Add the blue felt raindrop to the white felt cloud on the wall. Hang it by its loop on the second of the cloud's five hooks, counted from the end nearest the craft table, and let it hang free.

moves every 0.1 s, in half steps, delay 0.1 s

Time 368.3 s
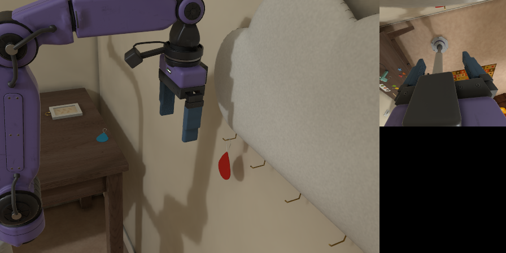C531 R500593406500600500544500410094e437547382

hold
R496502507
R491508519500498500500
R485514535502496499500
R481520549502494499489
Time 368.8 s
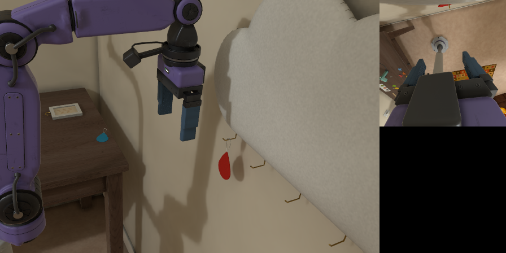C531 R498595409500600500545500411094e437547383

R472526564504492501500
R463534581504488501488
R459538591504486501500
R460542592506484500489
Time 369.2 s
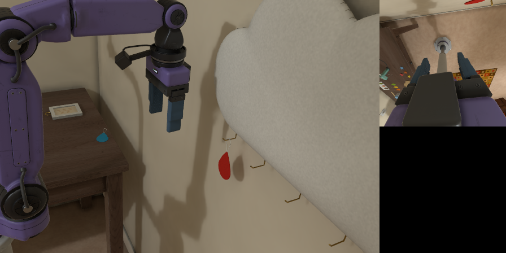C531 R491601425500600503552502414071e435547386

R460542592508482500500
R460544594508482500500
R460544592508482498500
R460546592508480498500
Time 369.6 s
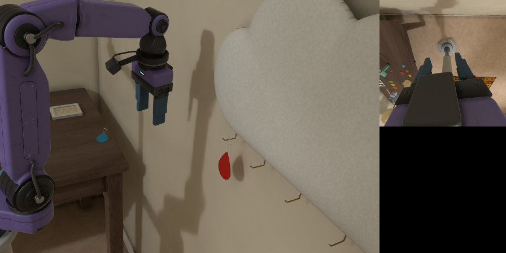C531 R483611445500600508563506422060e436547392

R460546592510478499500
R462546592510478499500
R462548592510478497500
R461550590510478497500
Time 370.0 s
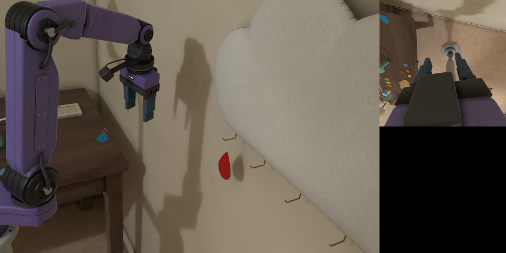C531 R474621466499599514575510434060e438548402

R460550588510478497500
R461550590509478495500
R461550590511476495500
R463552589511476495500e508526566
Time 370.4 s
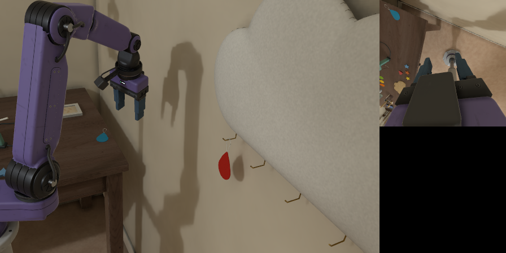C531 R465633486499598520585511449060e440550416

R463552589509478495500
R462554588509478495500
R462554588511478495500
R464556587511478495500
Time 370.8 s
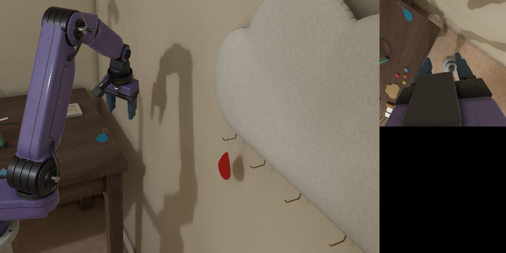C531 R457645505499596527593511465060e441556431

R464556587510478493500
R464556587510480493500
R466558585509480493500
R466560585509482493500
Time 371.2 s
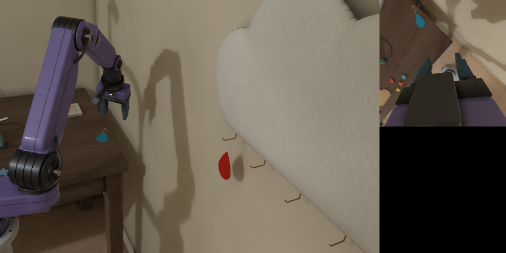C531 R449657525498594533598508481060e439565448

R466562585509484493500
R467562582509484493500
R469564581509484493500
R469566581507486494500
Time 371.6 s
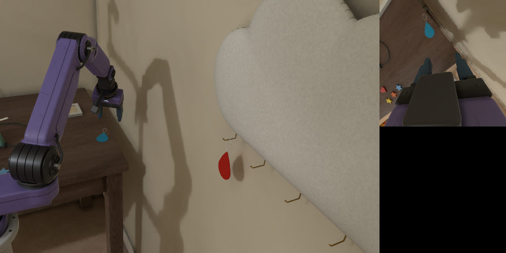C531 R441671543498593538600504495060e436578464

R470568579507488494500
R469570575507488496500
R471574573505492496500
R473578568
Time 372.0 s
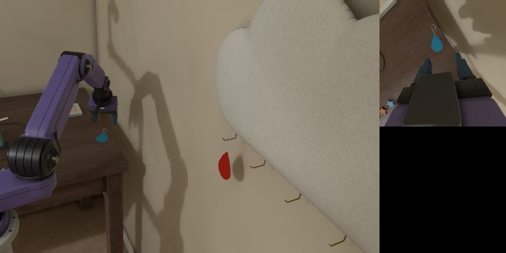C531 R433687560497591542600501504060e431596479

R478576556
R487568541
R494552524
R499532513
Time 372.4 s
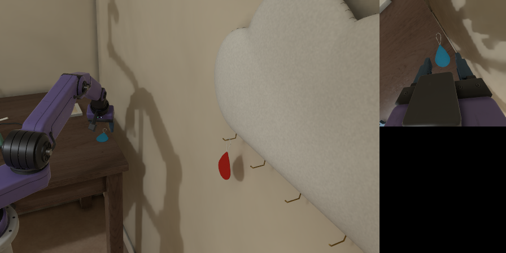C531 R429703571498591542600500505060e426616488

R502516506
R502508501
R502504499
hold
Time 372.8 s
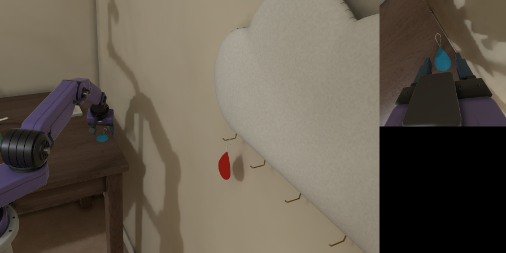C531 R429707572498591542600500505060e425622490

hold
R498504501
R496508501
R496516501
R498522501
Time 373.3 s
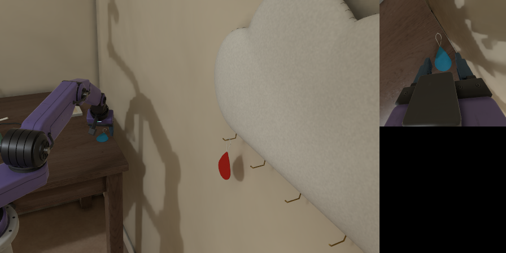C531 R428708572498591542600500505060e425622490

R498520499
R498512501
hold
hold
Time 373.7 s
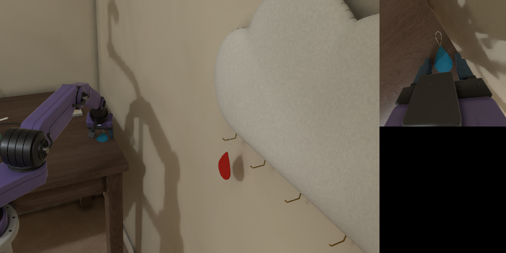C531 R428711572498591542600500505060e424625490

R500506500500500500497
hold
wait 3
R500506500500500500497
hold
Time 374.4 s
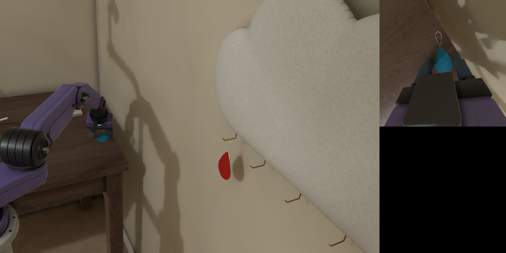C531 R428711572498591542600500505058e424625490

R500506500500500500497
hold
R500506500500500500497
hold
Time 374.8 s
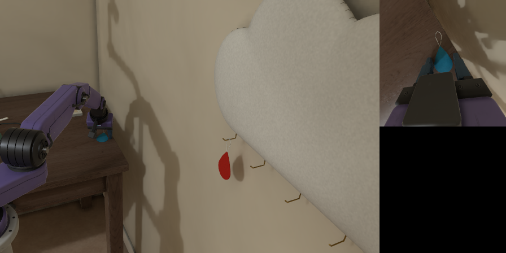C531 R428711572498591542600500505052e424625490

R500506500500500500497
hold
R500506500500500500497
hold
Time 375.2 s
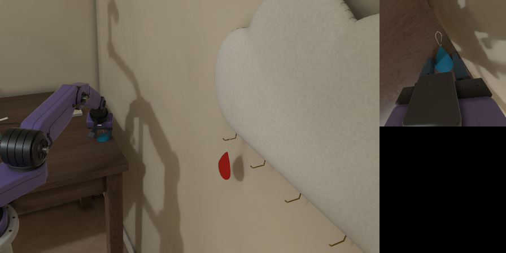C531 R428711572498591542600500505048e424626490

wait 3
R499500498e503504495
R499492498
R499476496
R500464494
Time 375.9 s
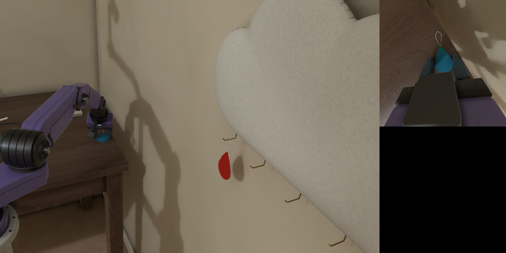C531 R428711572498591542600500505047e424626490

R499462490
R497466490
R498476492
R500486494
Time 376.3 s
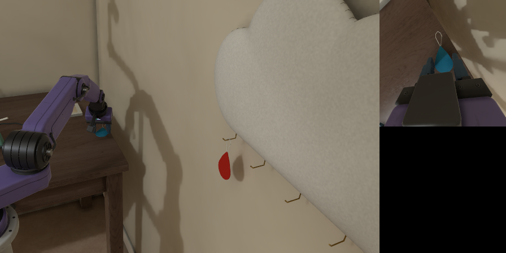C531 R427703570498591542600500505047e425617488

R499492496
hold
R500498500
hold
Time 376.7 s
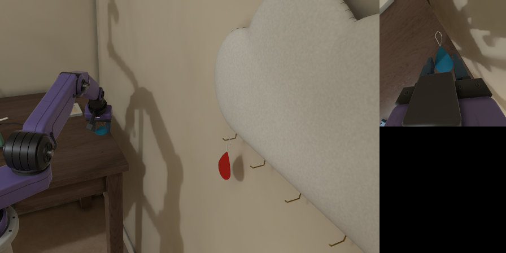C531 R427701569498591542600500505047e425614487

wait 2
R504496493502500499500
R511492480
R521484463503500497500
R527478447507498494500
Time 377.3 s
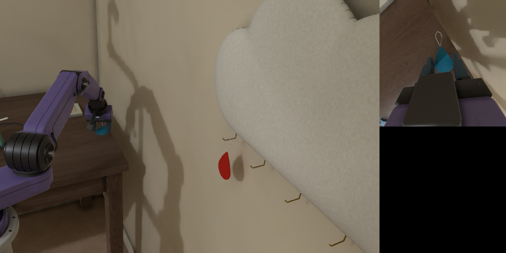C531 R428700567498590543600500505047e426612486

R537470431510498493500
R542466422512496492500
R541466424512496492500
R535470434510498493500
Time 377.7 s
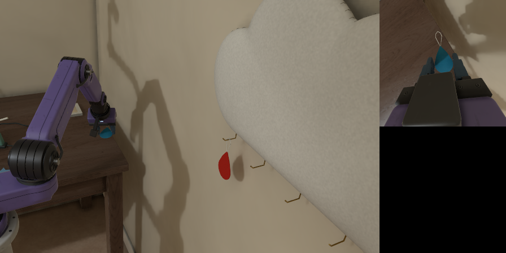C531 R436693553502587550600494506047e432597476

R534470436510500493500e517440470
R538466429515498494500e521438463
R544460419519498493500
R545458415521498494500
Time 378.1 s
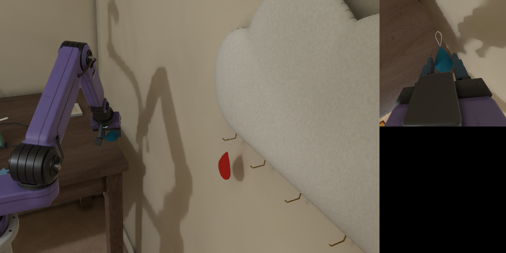C531 R444686538506581558599488507047e436584467

R543456417523498493500
R545454417526498495500
R543452417526498497500
R541452416527498499500
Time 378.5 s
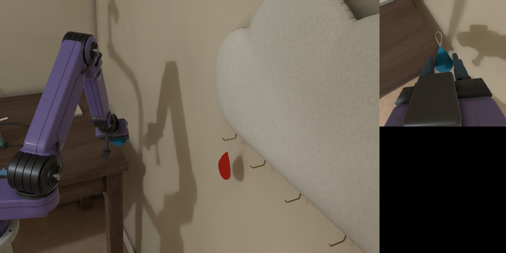C531 R454676519509569572598482505047e443574452

R539450418527498499500
R539450418527500501500
R541450418529502500500
R541448416530502502500
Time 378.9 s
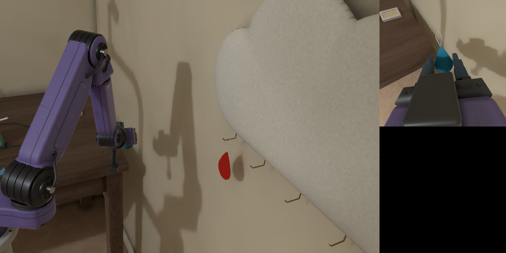C531 R462664500509552585598480502047e451569437

R541448416528502503500e540494420
R543448415528504504500e535498411
R543450415528504504500e534500415
R543450415528506504500e539500425
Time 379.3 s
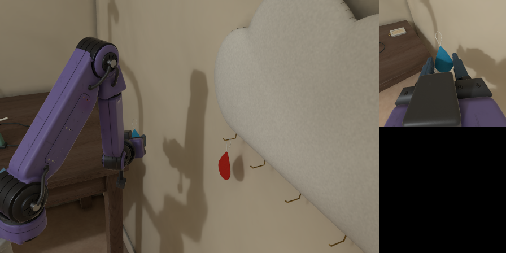C531 R471653481510533594598482495047e459567420

R544452413528508504500e540500428
R548452412526510505500e543500430
R550454413524512504500e542500428
R548456414524512504500e538500429
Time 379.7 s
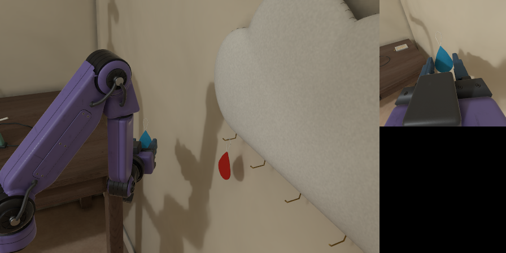C531 R481642461515513598598487486047e468567403

R550456413524514504500e536502428
R552458411523516502500e529502427
R554460412523518500500e521502428
R556462410521520500500e515502427
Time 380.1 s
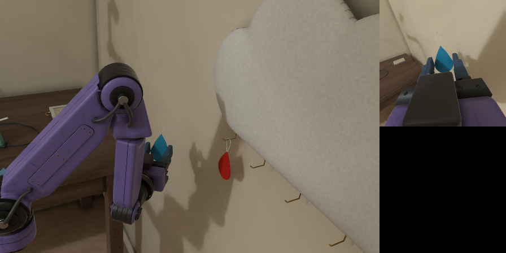C531 R492632442526496597596493474047e475567386

R556464410519522501500e510500431
R555464408518524499500e502500435
R555466408518524497500e496500441
R556468405516526498500e492500444
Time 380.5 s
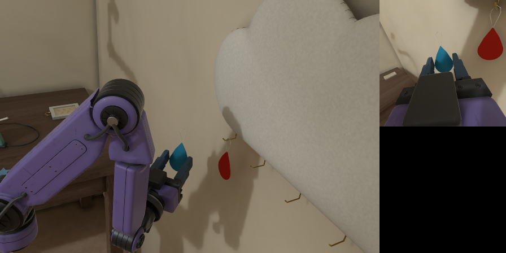C531 R504624421541482589591498458047e477567371

R554470406513528496500
R553472406513528494500
R549474407511526495500
R542480420507524496500
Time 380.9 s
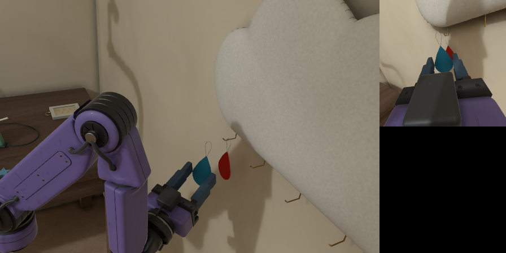C531 R515617400557471577580501440047e474566359

R534484436505520496500
R520490461503512497500
R511496480501506498500
R506498490502504499500
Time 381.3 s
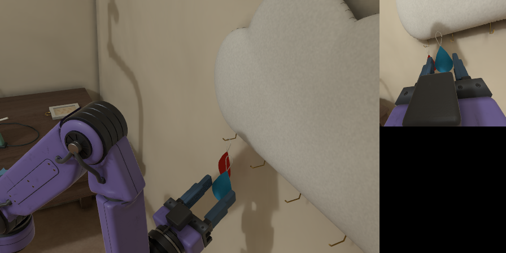C531 R522613386566467567572501430047e472566354

R502498493
R501500498500502500500
R501500498
hold
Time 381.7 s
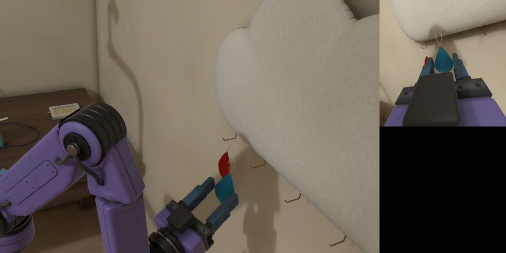C531 R523613384567466566570501429047e472567353

R500500500
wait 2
R504500501
R509500502
R518502503
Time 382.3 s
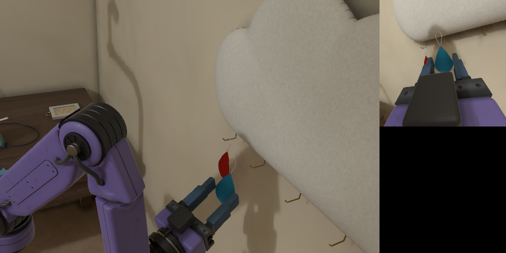C531 R524613384568466565570501428047e472567353

R524504506
R529510508
R529514508
R523514508
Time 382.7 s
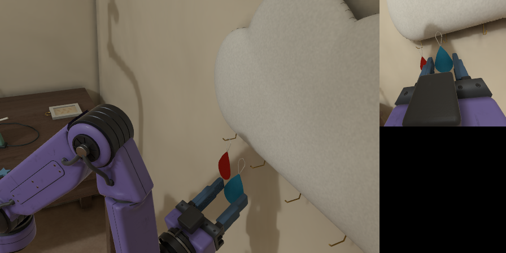C531 R529614386567466566570501429047e474568355

R517512508
R512510507
R512510505
R512510505
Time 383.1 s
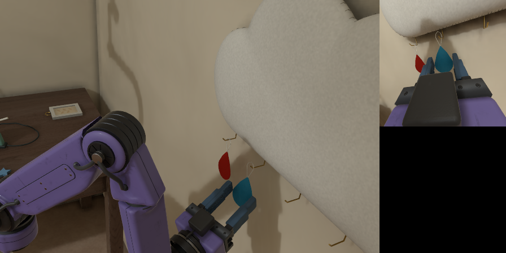C531 R533617387567466566570501429047e478571356

R512510507
R512508507
R512508507
R510508506
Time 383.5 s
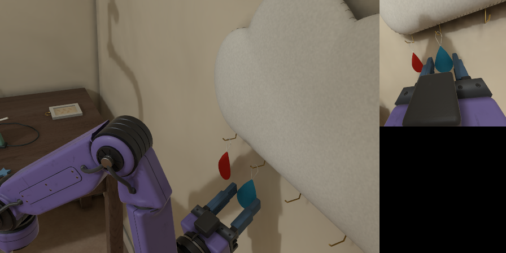C531 R536619388568466565570501429047e480573357

R507506504
hold
R502502499
hold
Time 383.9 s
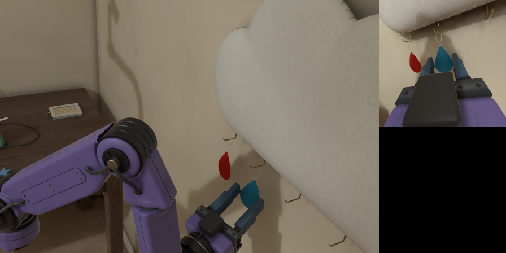C531 R537620390567466566570501429047e482574358

hold
R501502498501500502521
hold
hold
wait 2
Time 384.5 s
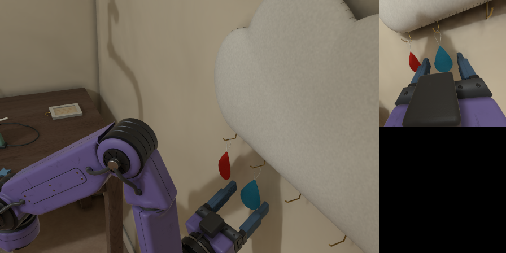C531 R538620389567466566570502429068e482575358

hold
R495500497
R486500494
R469504486
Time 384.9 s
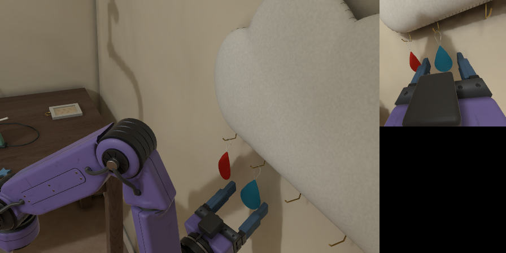C531 R537620389567466566570502429068e482574358

R452508476
R441514469
R439522469
R451526474
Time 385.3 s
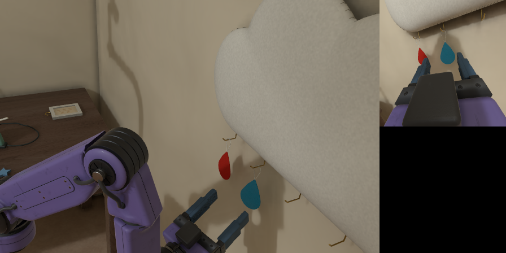C531 R526623384568466565570502429068e479575351

R468520484
R483512492
hold
hold
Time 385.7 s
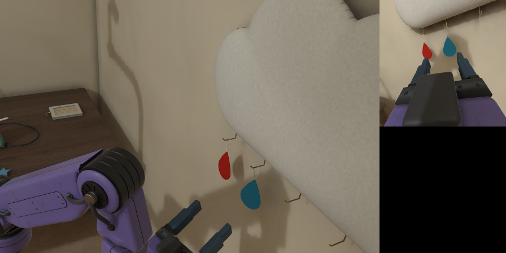C531 R520626380568466565570502429068e479578345

hold
hold
hold
hold
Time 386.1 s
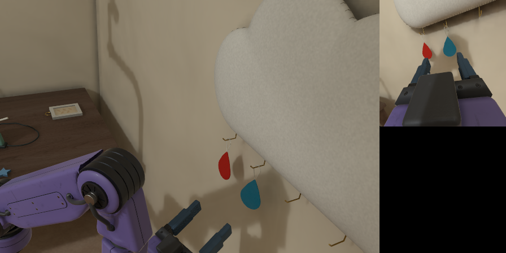C531 R520626381567466565570502429068e479578345

hold
hold
hold
hold
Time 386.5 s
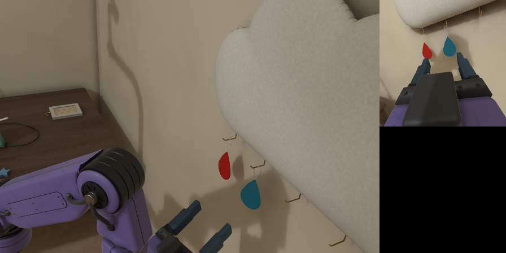C531 R520626381567466566570502429068e479578345

done
